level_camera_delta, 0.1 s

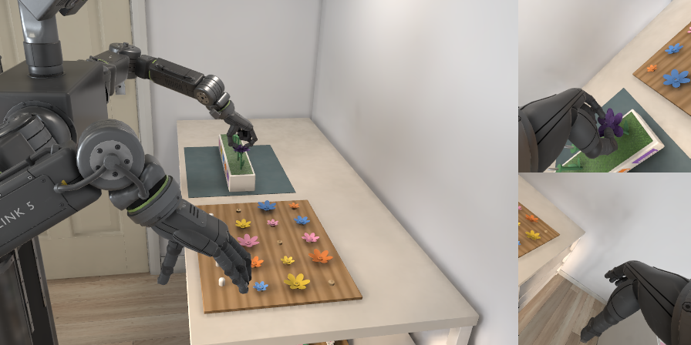R -56 375 482, 0 100 0, 100 0 8, 81, tips 13 -10 103, 18 89 104, 3 90 105, -11 90 102, -24 88 86. L -31 532 1312, 0 100 0, -98 0 -18, 10, tips 15 -22 91, 15 -54 92, 5 -37 55, -8 -34 50, -18 -34 45. Base. Camera 661, 2 42 91, 100 -4 0

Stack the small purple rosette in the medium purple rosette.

R500500500500500500500 L500500499500500500490t500497498i501505498m500500501r500500500l500500500 B500500500
